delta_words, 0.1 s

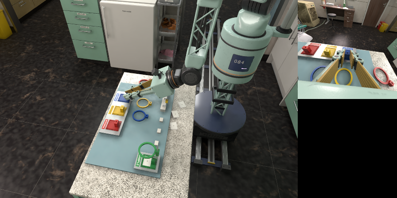R -100 729 721, -82 54 16, 20 1 98, 20. Base. Camera 788, 0 73 69, 100 0 0

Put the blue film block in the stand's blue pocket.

R near 1 tipaway 0 open 17 B500500500
